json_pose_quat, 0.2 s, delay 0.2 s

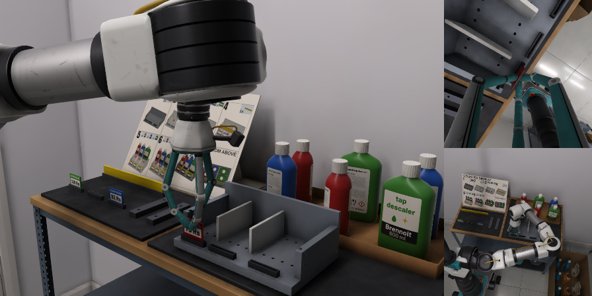R 425 -299 873, -4 0 -100, -100 -5 4, 0, tips 0 -6 199, 4 5 200, -5 5 199. Base. Camera -121 -872 1232, 72 65 -26, 67 -74 0
{"arm": {"position": [0.425, -0.299, 0.873], "rotation": [0.017, 0.723, -0.691, -0.014], "gripper": 0.000, "thumb": [0.000, -0.006, 0.199], "index": [0.004, 0.005, 0.200], "middle": [-0.005, 0.005, 0.199]}, "base": [0.000, 0.000, 0.000]}

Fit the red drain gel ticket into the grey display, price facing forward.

{"arm": {"position": [0.425, -0.299, 0.867], "gripper": 0.007, "thumb": [0.000, 0.007, 0.194], "index": [-0.010, -0.006, 0.193], "middle": [0.009, -0.005, 0.192]}}
